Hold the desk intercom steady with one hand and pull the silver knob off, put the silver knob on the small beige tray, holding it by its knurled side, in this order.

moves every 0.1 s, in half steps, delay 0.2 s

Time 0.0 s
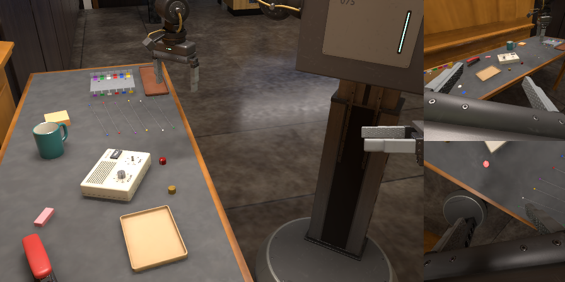C532 R471612504500600500414500550110e464513557 L565589397405515527530532590110e681612395

hold
R500504500 L500504500
R500516500e500516500 L500516500e500516500
R500534500e500534500 L500534500e500534500
R500550500e500550500 L500550500e500548500
R500560500e497556497 L500560500e503554503
R500558500e497556497 L500558500e502554505
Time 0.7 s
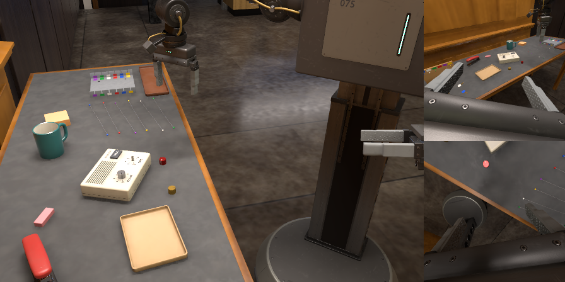C532 R471615504500600500414500550110e464516557 L565593397405515527530532590110e681615395

R500550500e498550499 L500550500e501550503
R500546500e500546500 L500546500e500548500
R500544500e502546501 L500546500e500546500
R500544500e502546501 L500546500e500546500
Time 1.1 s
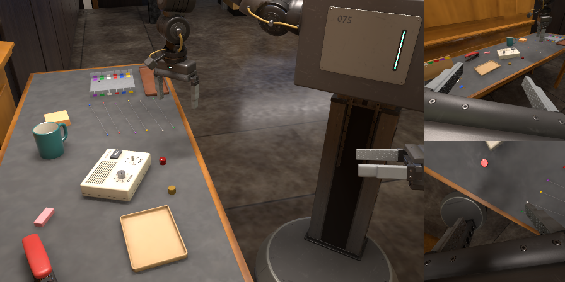C532 R471626504500600500414500550110e463526557 L565603397405515527530532590110e681625395

R501542498e502544501 L500542500e499544497
R500536500e505540504 L502534501e498542495
R500520500e505526504 L502520501e498526495
hold
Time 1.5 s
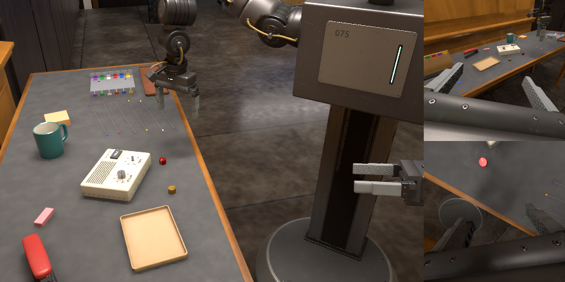C532 R471635504500600500414500550110e463535557 L565612397405515527530532590110e681633395

L500498500
L500500500
hold
hold
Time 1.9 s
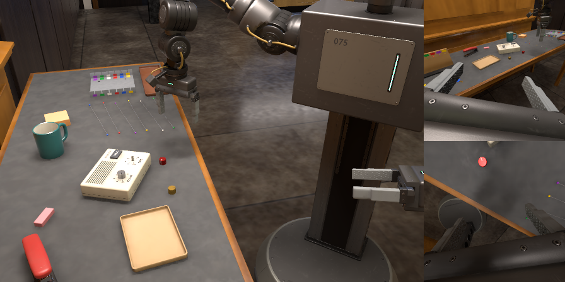C532 R471637504500600500414500550110e464538558 L565614397405515527530532590110e681637395

R489504500497498501500 L485504509
R476508501492496503494 L467506521501500498491
R462510497487494505500 L445510533502500496500
R457508495482490506485 L430514544505498493480
R449506487477488508500 L415518553506498492500
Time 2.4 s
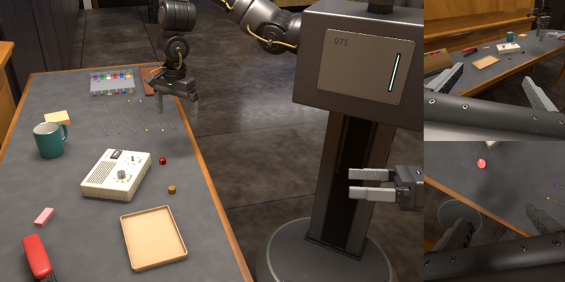C532 R469638504499600498413500549110e464540559 L562615399405515527530532590109e678638394

R442504482474486511492 L406520560506496490488
R438502476471486512500 L397520565507496488500
R435500473469484511491 L394522567508496486488
R437500469469484511500 L395524565508498486500
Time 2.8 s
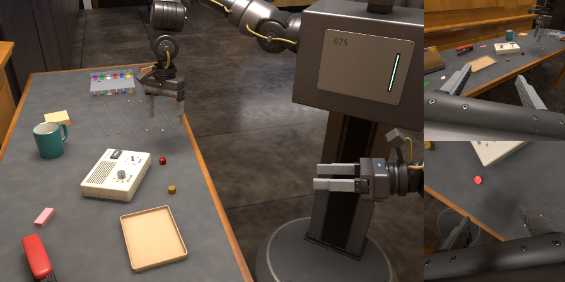C532 R460639502495599484410503543087e463550571 L547618408405519527531527591077e662641394

R437498469469484513491 L397524565507498488488
R440496468469484513500 L398524564507496488500e386504535
R440494466469484513492 L398524564507496488488e388502540
R439494464469484513500 L395526565507496488500e393498544
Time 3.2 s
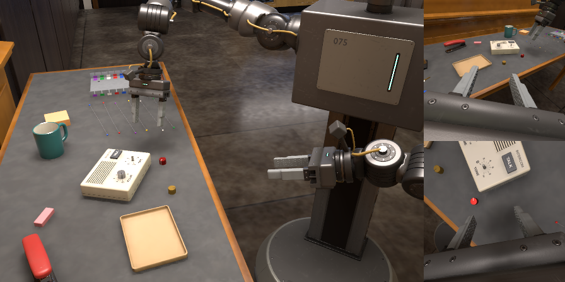C532 R448639496491593464405504532069e465559580 L527622420407525526532519593053e641642396

R437496463469484511491 L393528564507496488488e396492548
R430496460475486509500 L396530563507496488500e400488552
R422498454482490508491 L397528561507498488488e406484554
R416502448 L397532559507498488500e409480557
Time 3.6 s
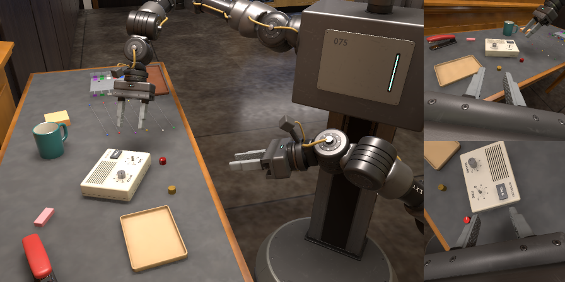C532 R436638490490583445402502521052e466562583 L507627433409532526531512594029e620641404

R412506446497500503492 L397534559507496488491e413476559
R418510448 L401536556507496488500e419474559
R430512454500502500500 L411534552506496490500e428470552
R460508470 L443522533505498493500e454464516
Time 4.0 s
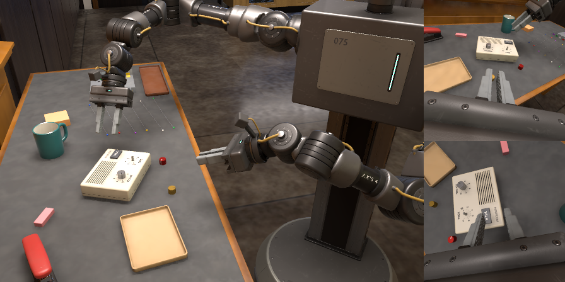C532 R421638481490578438401500516035e460577576 L487633444411538526531505595005e602638415

R486502486 Le485458474
L500500496500498500500e501450451
Le503444447
Le500440452
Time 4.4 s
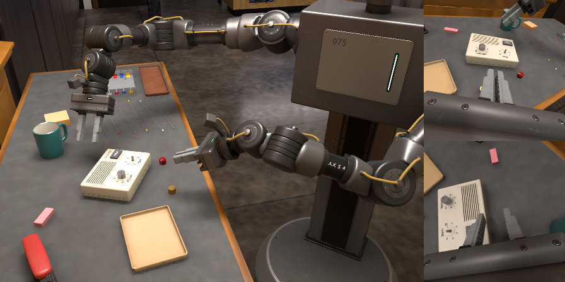C532 R411641474490578438401500516035e456593565 L474638452413542527530501596005e593631419

Le499438456
R491504496500500500496 L489504506500500500495e487440475
R477510482 L467516517501500498500e468456508
R468518472 L451526525
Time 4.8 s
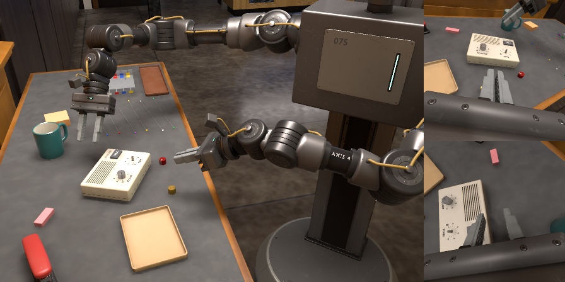C532 R411640474489578438401500517035e456593565 L474638451413542526529501596005e593620410

R470526468 L446532525
R478526476 L457528519
R490520483 L472520514
R498512490 L485512509
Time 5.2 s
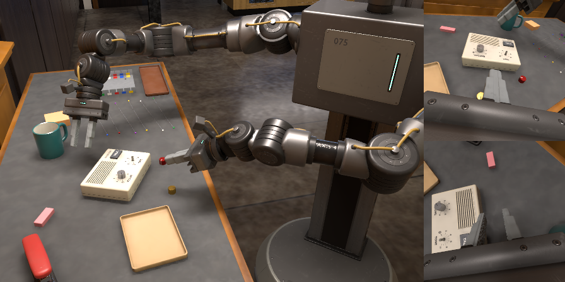C532 R407643470490578438401500517031e454598557 L467642455413542526529500596000e586614414

hold
hold
hold
hold
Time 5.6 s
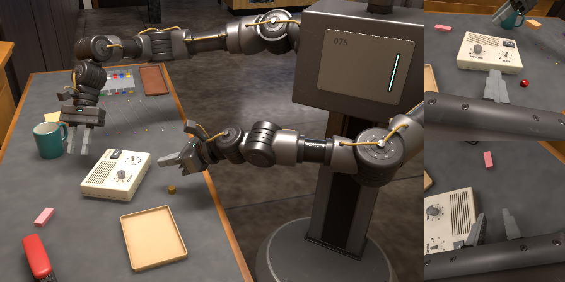C532 R405646468489578438401500517031e454600554 L463645457413542526529500596000e583615419

hold
hold
R500514500
R499530502
R506544502
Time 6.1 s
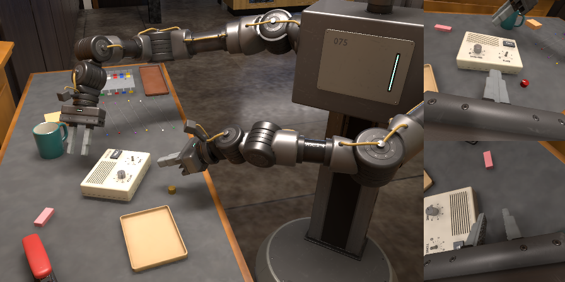C532 R405646468489578438401500517031e454600554 L463645457413542526529500596000e583615419

R509544504498502499500
R517534501 L500500500
R522520500
R528508496500502500500
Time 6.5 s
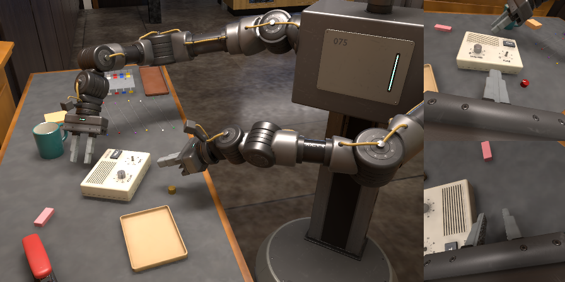C532 R406654468489578438402500517031e455602556 L463645457413542526529500596000e583615419

R531504498502504501500
R531498498500506500500
R535498499500510500500
R543498496500512500500
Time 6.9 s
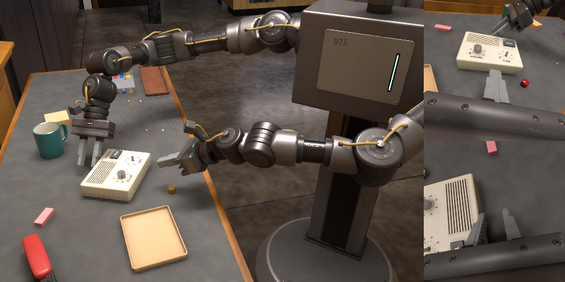C532 R411656468487578438402500519030e456603559 L463645457413542526529500596000e583615419

R552498496500514500500
R559498494499514497500
R558498496499516497500
R552500496498514499500
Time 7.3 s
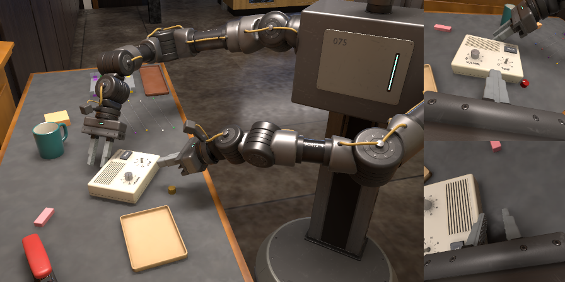C532 R418656468482578440404499528030e457601564 L462645457413542526529500596000e583615419

R545500497500512500500
R534500497500508500500
R525498497501506498500
R514484497
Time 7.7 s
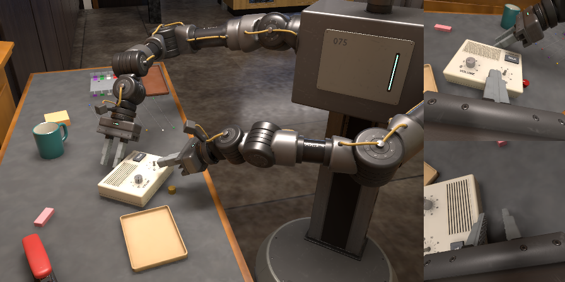C532 R427656468476577441407499537029e458599568 L463645457413542526529500596000e583615419

R503468499
R502446494
R512436488
R535436469500498500500
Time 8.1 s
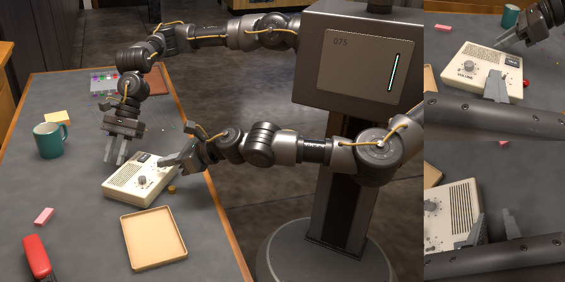C532 R429652467476578442408500539031e458598568 L463645457413542526529500596000e583615419

R555450451
R569468438503496499500e481526425 L501500498
R572484437503496499500e482514423
R565496443503496499500e484502435
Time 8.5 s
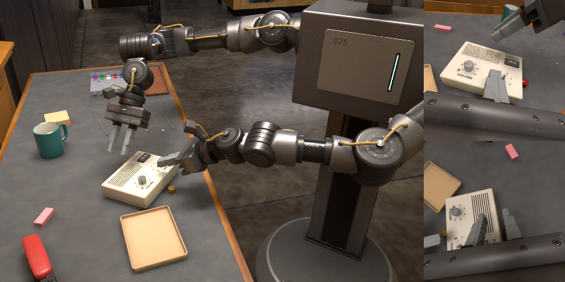C532 R436642461476578441407500538031e456600562 L463645457413542526529500596000e583615419

R557504452e488498445
R545506460500498500500e491492453
R538506466500496500500e494494463
R528506475e496494472
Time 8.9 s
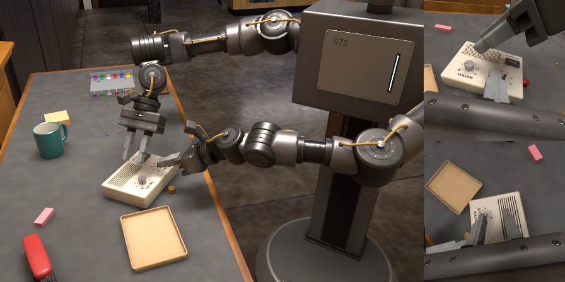C532 R448641451478579442407500536031e453601549 L463645457413542526529500596000e583615419

R520506482e498496480
R510502491
hold
R502500501
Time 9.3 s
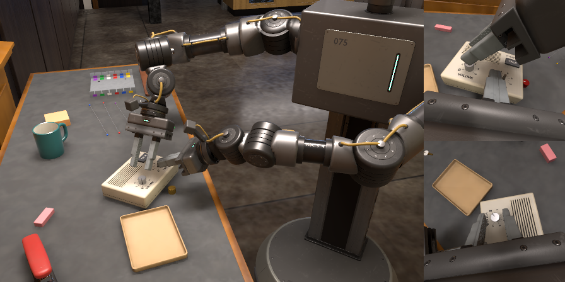C532 R453642446479579442406500534031e452600543 L463645457413542526529500596000e583615419

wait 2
L499508502
L499522502
L498532504
L499534502
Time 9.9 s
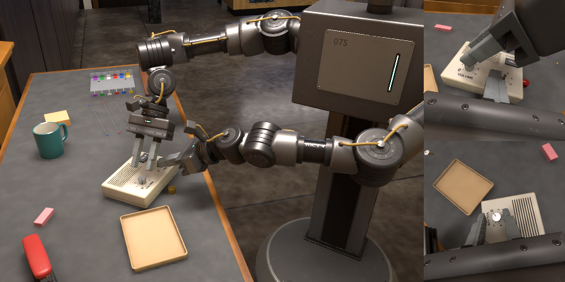C532 R453642446479579442406500534031e452600543 L463645457413542526529500596000e583615419

L499532502
L500532500
L500532500
L501534498500500496500
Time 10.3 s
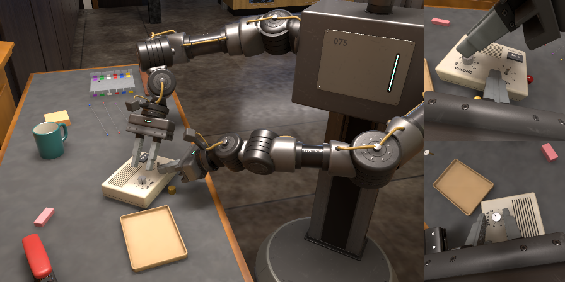C532 R453642446479579442406500534031e452600543 L462651457413542526529500596000e583618421

L500536496
hold
hold
hold
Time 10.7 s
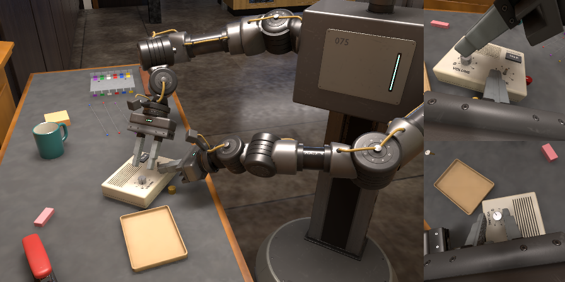C532 R454642446479578442406500534031e452600543 L462651458412539527529500596000e583619422

R494510493
R488522486
R487536484
R486540486
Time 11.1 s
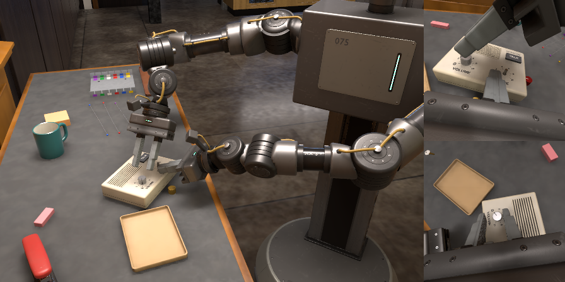C532 R453643446479578442406500534031e452600543 L462651458412538527529500596000e584620422

R490538492
R493528497
R494518498500500500469
hold
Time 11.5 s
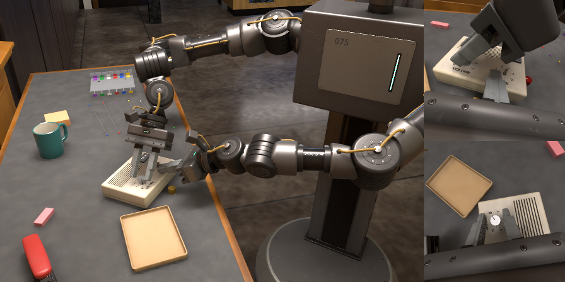C532 R452649444479579442406500534031e453604542 L462651458412538527529500596000e584620421

R496506498
hold
hold
hold
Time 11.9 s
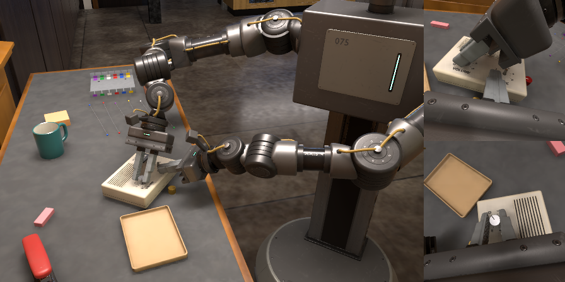C532 R452650444479578442406500534019e453604543 L462651458412538527529500596000e584620422

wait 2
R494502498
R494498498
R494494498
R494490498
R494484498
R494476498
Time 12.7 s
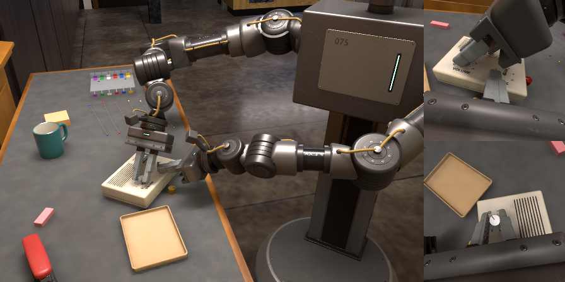C532 R452650444479579442406500534019e453604542 L462651458412538527529500596000e584620421

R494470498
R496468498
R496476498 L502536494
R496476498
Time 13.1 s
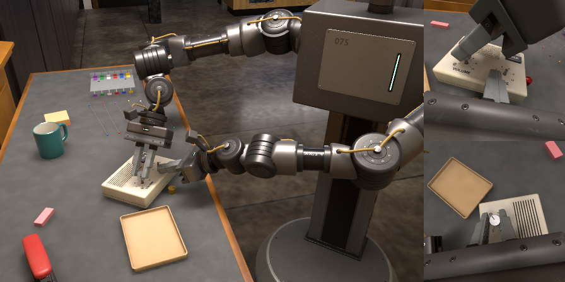C532 R452646444479578442406500534020e452603541 L462651458412538527529500596000e584620421

R494480498
hold
hold
hold
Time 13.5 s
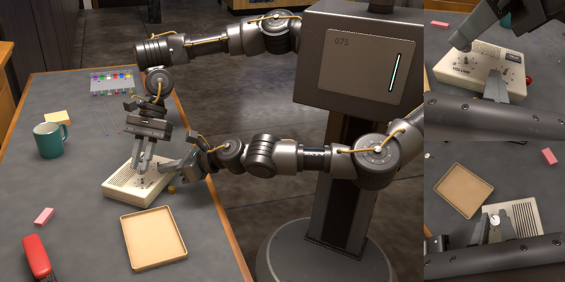C532 R452641444479578442406500534019e452601541 L462651458412538527529500596000e584620421

R504496484e498488480 L502520494
R511488468e496482464 L506504492
R518484442e495474435 L522482488
R523488425e496472422 L542462483
R528494408500502500500e501472403 L572448478
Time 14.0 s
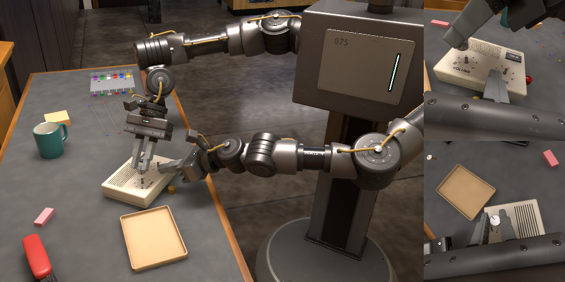C532 R453640441479578442406500534019e451599537 L463651458412540527529500596000e584619421

R532504396e505468398 L597452471499500497500
R531524398e513480401 L612462466496500488500
R528540408e515500417 L615468463494500478514
R522554427e519524434 L615464463490500468500
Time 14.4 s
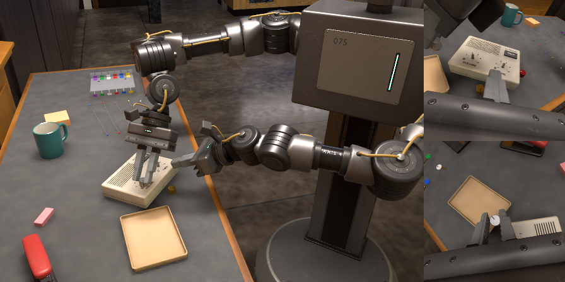C532 R457639425479579442406500535019e451594520 L474643454413542526529500596000e592617409

R516562446 L616464466489502463528
R511562463 L614460465488500460500
R508558475 L609460467488500462524
R506550485 L595460470490500468500
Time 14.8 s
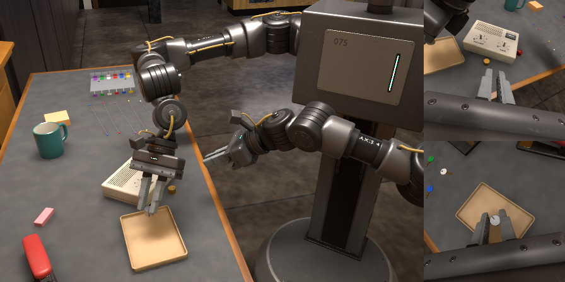C532 R462648410479579442406500535019e455596507 L496637447422558523529500596017e601607396

R505542493 L580464475491500470503
R502528496 L560472482494500478500e510422487
R503520499 L542478487497500486500e514430486
R500510500 L525488493e511458489
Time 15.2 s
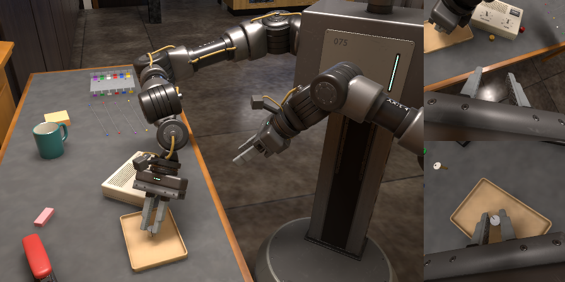C532 R463657406479579442406500535019e457602504 L515629442436574519528500596044e604590390

Le506482496
hold
hold
hold
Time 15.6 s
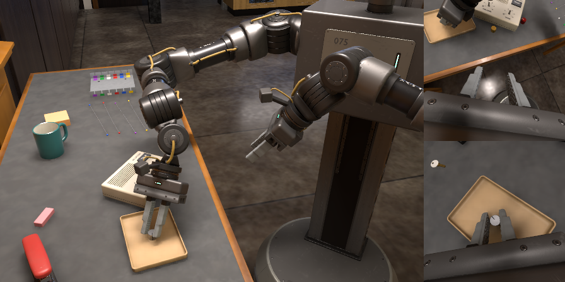C532 R463659406478578442406500535019e457603505 L520626440440578518528500596044e606581388

hold
R500500500500500500500
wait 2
L500500500
R500500500500500500521
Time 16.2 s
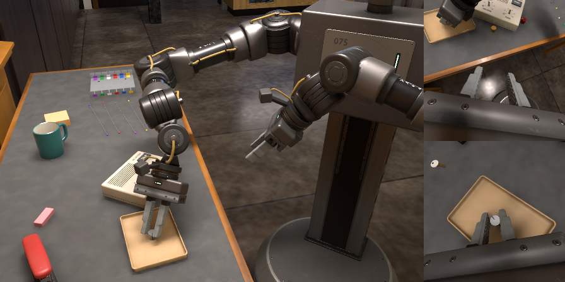C532 R463659406478578442406500535019e457603505 L520626440440578518528500596044e606581388

hold
hold
hold
hold
hold
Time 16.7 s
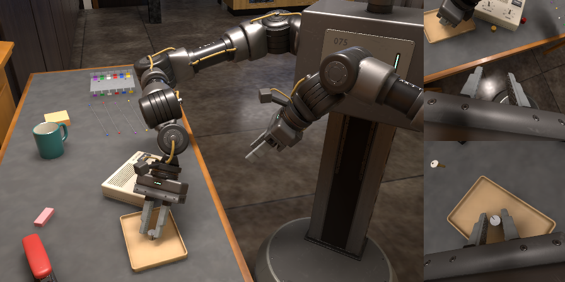C532 R463659406478578442406500535033e457603505 L520626440440578518528500596044e606581388

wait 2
R501486503
R504468506501500498500
R506444516
R509430530500502500500
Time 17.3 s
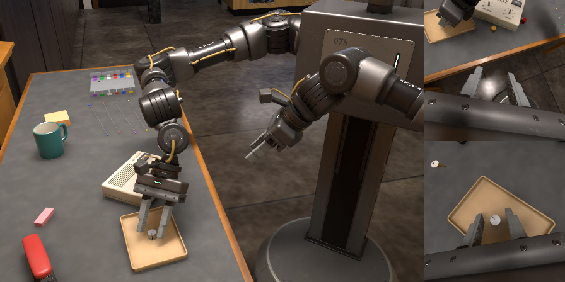C532 R463658406478578442406500535040e457603505 L520626440440578518528500596044e606581388

R516426554e485452526
R522432578500504500500e480434544
R529454601e478430562
R534478612502504501500e478436569
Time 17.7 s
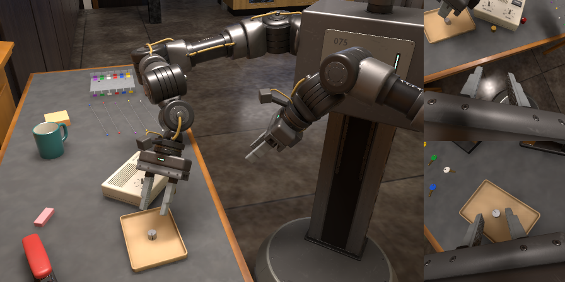C532 R465645413478578442407500536040e455596507 L520626440440578518528499596044e606581388

R536506612e487462568
R534526605500502500500e490486570
R529546592501502498500
R521552574
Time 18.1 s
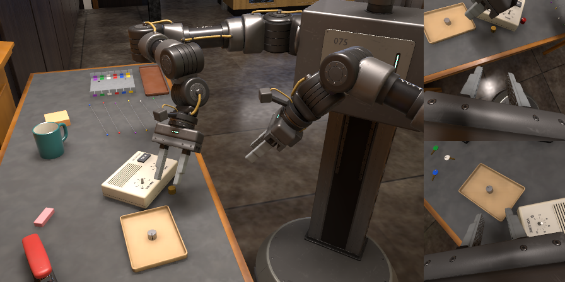C532 R472642433476578442407500538040e451585519 L520626440440578518528500596044e606581388

R514556556
R505552539
R496540524
R487528516
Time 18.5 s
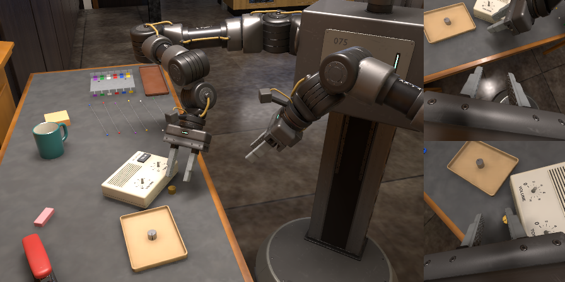C532 R475651446476578442408500539040e450589530 L520626440440578518528500596044e606581388

R479514513500498500500
R475506513500496500500
R472500516500492500500
R468500519500490500500
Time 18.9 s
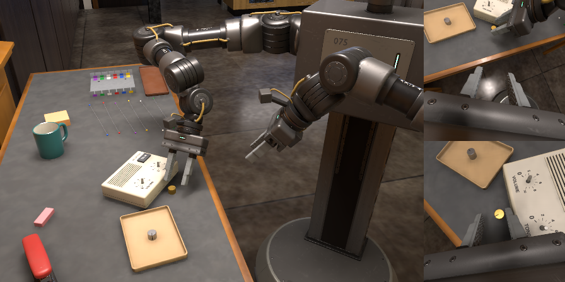C532 R472656450476578442408500538040e450592537 L520626440440578518528500596044e606581388

R462500523500488500500
R457500525500486500500
R452500528499484502500
R451500529499484502500
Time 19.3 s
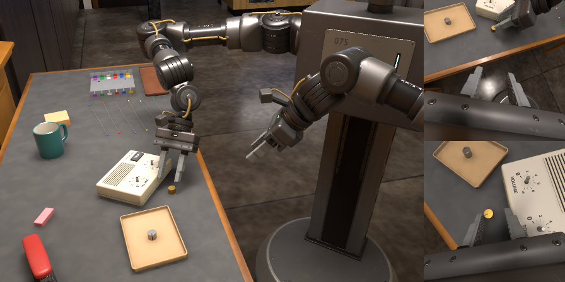C532 R467656453481578441405501531039e451591547 L520626440440578518528500596044e606581388

R455500525499486502500
R458500522499488502500
R470500516500490500500
R477498514500494500500
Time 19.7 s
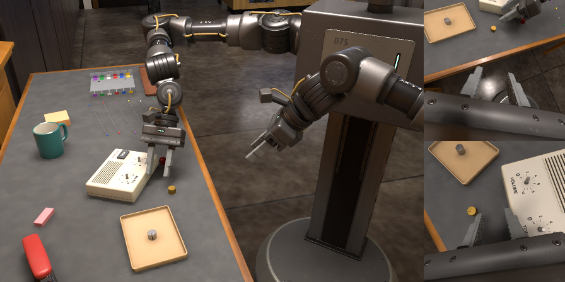C532 R460656458487578439402501521039e453589559 L520626440440578518528500596044e606581388

R490486509
R502468505
R511446505499504502500
R518432510500508500500
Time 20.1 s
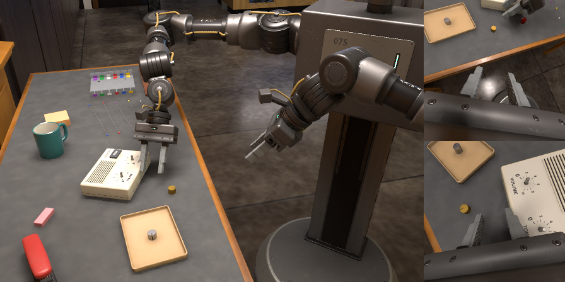C532 R456655460490578438402501517040e455588563 L520627440440578518528500596044e606581388

R518422520502518501500
R516414528502528501500 L500500500
R514418534502532501500
R510428532500528500500
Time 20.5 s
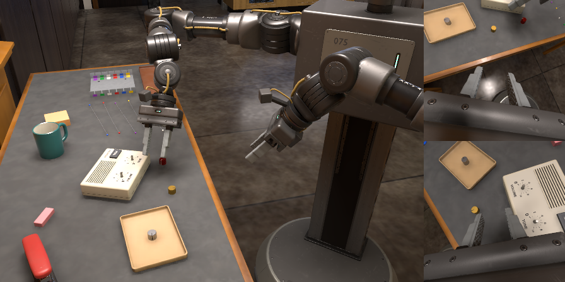C532 R459642463485578439403500525040e455584564 L520626440440578518528500596044e606581388

R508448527500520500500
R505464519500514500500
R504480512
hold
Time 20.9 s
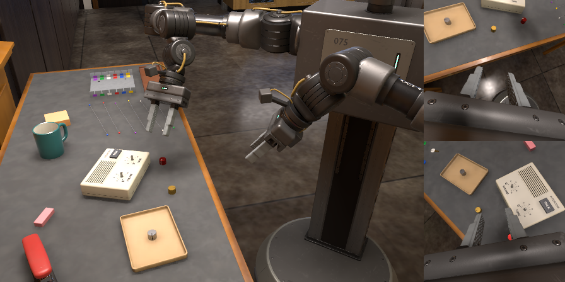C532 R461629469475578443409500541040e455581563 L520626440440578518528500596044e606581388

hold
hold
hold
hold
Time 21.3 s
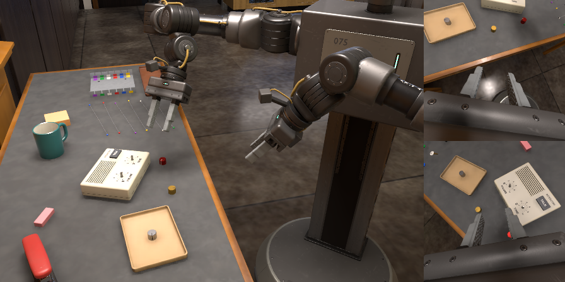C532 R461627470474578443409500543040e454580563 L520626440440578518528500596044e606581388

hold
hold
hold
hold
